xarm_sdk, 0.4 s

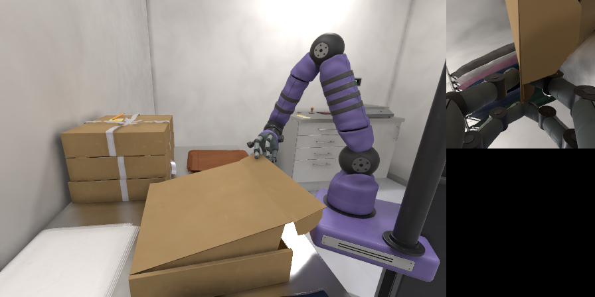R 341 155 170, -10 97 -22, -30 -24 -92, 1, tips 18 -7 145, 18 10 146, -18 7 147, -18 -3 145. Camera 171 792 398, 42 -86 -30, -89 -45 2
arm.set_servo_cartesian([341.1, 155.1, 169.7, -103.2, 18.2, 1.9])
arm.set_gripper_position(5)
arm.move_thumb(18.4, -6.9, 145.0)
arm.move_index(18.4, 9.8, 145.8)
arm.move_middle(-18.4, 7.2, 146.6)
arm.move_ring(-18.4, -2.7, 144.6)

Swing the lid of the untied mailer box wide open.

arm.set_servo_cartesian([364.8, 175.9, 259.3, -105.4, 18.9, -2.2])
arm.set_gripper_position(108)
arm.move_thumb(18.4, -14.1, 146.0)
arm.move_index(18.4, 17.2, 145.6)
arm.move_middle(-18.4, 16.8, 146.6)
arm.move_ring(-18.4, -14.1, 145.6)
